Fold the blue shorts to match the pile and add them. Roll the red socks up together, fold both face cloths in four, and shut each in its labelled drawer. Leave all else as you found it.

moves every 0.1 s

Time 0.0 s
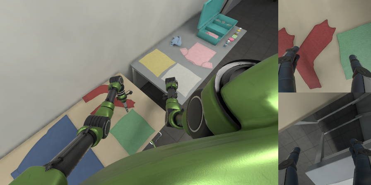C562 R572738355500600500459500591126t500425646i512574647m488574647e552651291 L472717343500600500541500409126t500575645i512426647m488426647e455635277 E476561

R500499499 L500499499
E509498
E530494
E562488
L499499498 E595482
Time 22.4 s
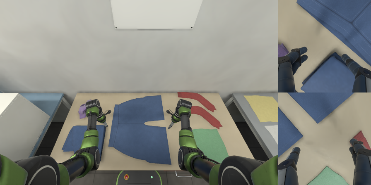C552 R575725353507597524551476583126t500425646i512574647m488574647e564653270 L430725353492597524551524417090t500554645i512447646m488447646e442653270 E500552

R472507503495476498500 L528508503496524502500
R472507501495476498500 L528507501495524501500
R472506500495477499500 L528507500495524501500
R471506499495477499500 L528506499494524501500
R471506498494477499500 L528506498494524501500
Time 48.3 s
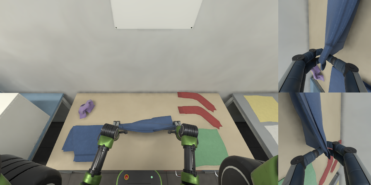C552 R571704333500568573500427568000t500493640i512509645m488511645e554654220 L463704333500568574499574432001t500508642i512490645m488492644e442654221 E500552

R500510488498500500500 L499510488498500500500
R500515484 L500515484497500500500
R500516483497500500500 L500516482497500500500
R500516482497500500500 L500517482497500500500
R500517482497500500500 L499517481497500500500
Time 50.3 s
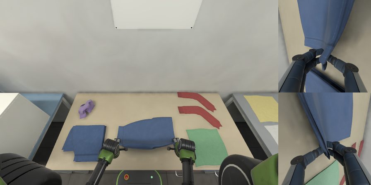C552 R571730309500580559500441580000t500493640i512509645m488511645e550651210 L463731308500581559500559419000t500508642i512490645m488492644e438651211 E500552

hold
hold
hold
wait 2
R501503497497500500500 L500502498497500500500
R501506495494500499500 L500504495495500500500
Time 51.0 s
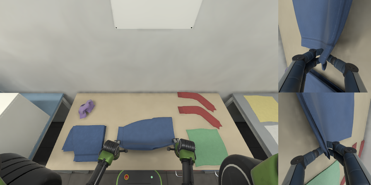C552 R571730309500581559500441581000t500493640i512509645m488511645e550651210 L463732306500582557500557418000t500508642i512490645m488492644e437651211 E500552

R501509493491500499500 L500506494494500500500
R501510493490500500500 L500507493493500500500
R500510493490500500500 L500507493493500500500
R500511492490500500500 L500507493493500500500
R500511492490499500500 L500507493493500500500
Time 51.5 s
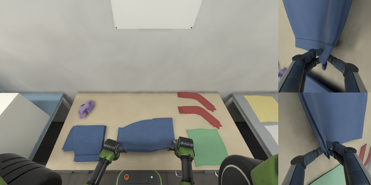C552 R571734305500588548500452588000t500493640i512509645m488511645e551652214 L463735303500587549500549413000t500508642i512490645m488492644e438652213 E500552

R501510492491500500500 L500507493493500500500
R501507494493500500500 L500505494494500500500
hold
hold
R500500499
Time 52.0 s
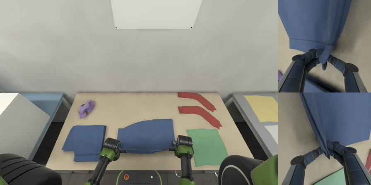C552 R571737303500592540500460592000t500493640i512509645m488510645e552653217 L463737301500590543500543410000t500508642i512490645m488492644e439652215 E500552

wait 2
Rt500515492i500486493m500484492 Lt500483490i500516492m500513494
Rt500501499i500499498m500497497 Lt500497498i500503498m500500499
Rt500484504i500514501m500512501 Lt500514503i500488501m500485502
Rt500478505i500518502m500517502 Lt500521504i500483502m500480503
Rt500478504i500518502m500518502 Lt500522504i500482502m500481503
Rt500489502i500510501m500510501 Lt500511501i500490501m500490501
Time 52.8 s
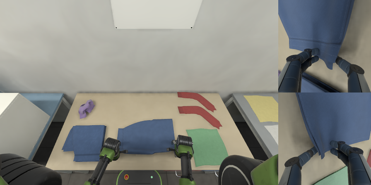C552 R571737303500592540500460592034t500474645i512525646m488525646e552653217 L463737301500590543500543410033t500525645i512475647m488475647e439652215 E500552

Rt500497500i500503500m500503500 Li500496500m500497500
hold
L500500499t500503501
Rt500499501 Lt500504501
R500499499 L500499499
Rt500498501 Lt500504501
L500499499t500504501
R500499499
L500499499
hold
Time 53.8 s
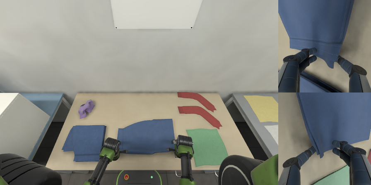C552 R571737303500592540500460592040t500471646i512528646m488528646e552653217 L463737301500590543500543410041t500530646i512471647m488472647e439652214 E500552

R502498499t500495500i500503500m500503500 L498498499t500506501i500498500m500497500
R507498498 L493498498t500507501
R511497498499500500500 L488498497499500500500t500506500i500498500
R514498497498500500500 L485498496498500500500
R515497498t500501499 L484498495498500500500
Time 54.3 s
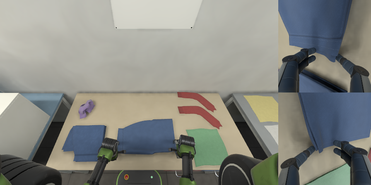C552 R574736303500592539500461592047t500466646i512531646m488531646e551653217 L460736300500591542500542409049t500536646i512470647m488469647e441652213 E500552

R515498497497500500500 L484498496498500500500t500500499
R515497497t500502500 L484498496498499500500t500497500
R515498497497500500500 L484497496498499500500t500496500
R516497497 L484497495498500500500
R516498497498500500500 L484497496498500500500
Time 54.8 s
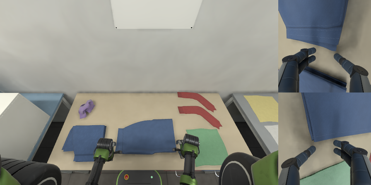C552 R581735301500593536500464593045t500468646i512531646m488531646e550654220 L453735298500592539500539408046t500533646i512469647m488469647e444652211 E500552

R513493499498497499500t500493500i500507500m500507500 L486493498498497499500t500506500i500493500m500493500
R508485504499493497500 L489485501498493498500
R504478508501489495500 L491478504499489496500i500494500
R501474510502487494500 L493474507500487495500
R500472511502486494500 L493472507500486494500
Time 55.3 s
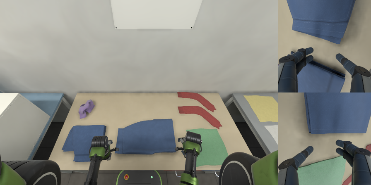C552 R584729303500593536489464593058t500462645i512537646m488537646e550654221 L449729299500593538511537408059t500538646i512463647m488463647e448651210 E500552

R500471511502486494500 L494472508500486494500
R500476509502488495500 L494476506500488495500
R500484506501492497500 L496485504500492497500
hold
R500497501
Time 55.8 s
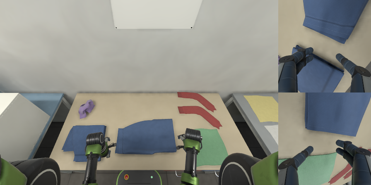C552 R583721306500593537474464590059t500461645i512537646m488537646e551654220 L447721301500593538526536410059t500539646i512462647m488463647e451652211 E500552

L500499500
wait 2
R488500500499494499500t500492500i500509500m500509500 L508501514501493499500t500508500i500492500m500492500
R476501501497487497500t500485500i500516500m500516500 L516502528502486497500t500515500i500485500m500484500
R466501501495482495500t500486500i500514500m500514500 L523502539501481495500t500514500i500486500m500486500
R462501500495480495500 L527501541500478494500
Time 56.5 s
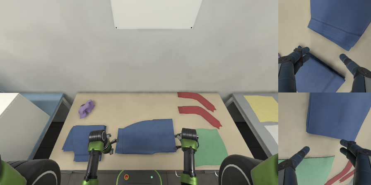C552 R578721307499594535463467587084t500449646i512550647m488550647e553654219 L451722308498592539537537415084t500551646i512450647m488450647e449653217 E500552

R462500498495480494500 L531500539499478493500
R463500496495480494500 L535499536498478493500
R464500494496479494500 L538498531497478492500
R464500493496479494500 L540497528495479492500
R465499492497479494500 L543496524493479491500
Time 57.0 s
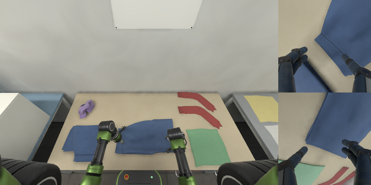C552 R564721306498596529440476577090t500446646i512553646m488553646e561654217 L463722321495593535562531428090t500554646i512447647m488447647e447656230 E500552

R466499491497480494500 L545494521492480491500
R468499490497480494500 L547493518491481491500
R468501491497480494500 L548493515490481491500
R469504493496479495500 L548497518490482492500
R470508497494479497500 L548504522491482493500
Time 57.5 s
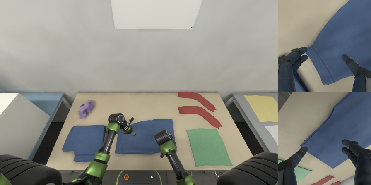C552 R550722302500597523418487555090t500446646i512553646m488553646e568654220 L483720330497598521584514447090t500554646i512447647m488447647e448657244 E500552

R470511499493479498500 L547511529492483495500
R470513499492480499500 L548516534493482496500
R470512498492480498500 L549517536494482497500
R470511497492480498500 L551517535494481497500
R470511495492480498500 L553514533494481497500
